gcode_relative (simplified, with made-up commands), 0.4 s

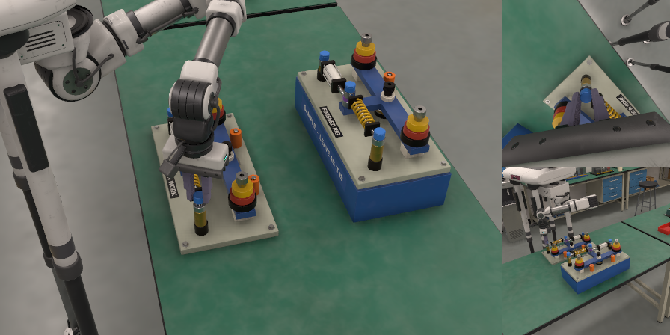R 369 -306 918, 0 0 -100, -71 70 0, 21. Base. Camera 4 -1168 1837, 36 65 -67, 87 -49 -1

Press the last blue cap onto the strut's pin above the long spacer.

G91 G1 X0.2 Y0.0 Z-8.0 A0.0 B0.0 C0.0 S0.0
